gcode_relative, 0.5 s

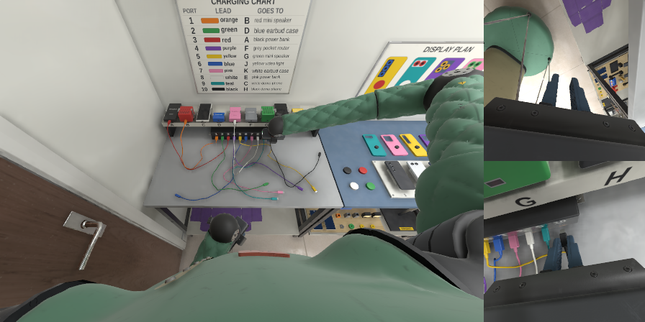R 744 -277 847, 46 -8 -89, -17 -99 0, 11. L 277 -31 811, 4 -23 -97, 63 -75 20, 21. Base. Head -9 54. Camera 131 -16 1550, 57 -9 -82, -16 -99 0

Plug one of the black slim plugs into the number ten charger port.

T1 G91 G1 X1.4 Y-0.1 Z-6.6 A0.0 B0.0 C0.0 S0.0
T2 G91 G1 X-0.3 Y0.0 Z0.1
